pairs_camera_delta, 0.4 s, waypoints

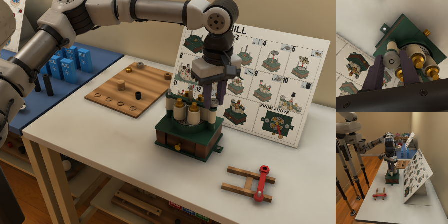R 116 -27 848, 1 80 60, -91 26 -33, 27. Base. Camera 645, -1 -80 -60

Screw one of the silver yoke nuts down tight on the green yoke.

position x=+0 y=+0 z=+0 rotation rx=+0.6 ry=+40.7 rz=+30.5 grip=-27 | base forward=+0 left=+0 turn_left=+0.0
